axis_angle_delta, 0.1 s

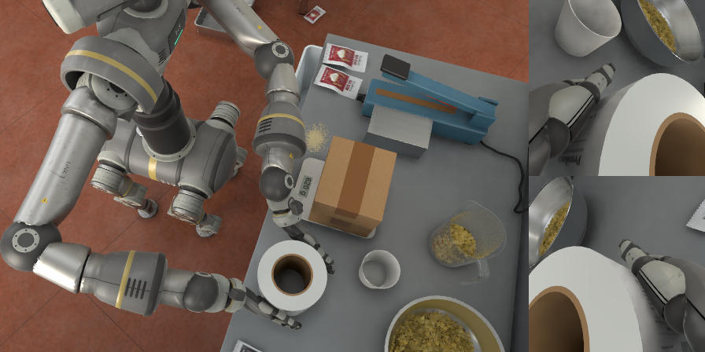R 601 -439 107, 61 76 -24, 55 -62 -57, 24, tips 47 87 62, 22 118 84, 4 129 85, -15 122 82, -34 105 70. L 611 -401 106, 11 -96 -24, -79 -23 57, 24, tips 47 -87 63, 22 -118 85, 3 -129 85, -15 -122 82, -33 -102 74. Camera 584 -557 997, -12 36 -92, 95 31 0

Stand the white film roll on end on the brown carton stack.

right position: 0.5 2.1 0.1; rotation: 0.40 -0.54 0.74 0.4; gripper: 2.4; thumb: -0.1 0.1 0.0; index: 0.0 0.2 -0.3; middle: 0.0 0.0 0.0; ring: 0.0 -0.1 0.0; little: 0.0 0.0 0.1
left position: 0.0 0.1 0.1; rotation: -0.91 0.39 -0.15 0.2; thumb: 0.0 0.0 0.0; index: 0.0 -0.3 -0.4; ring: 0.0 0.0 0.0; little: 0.0 -0.1 -0.2
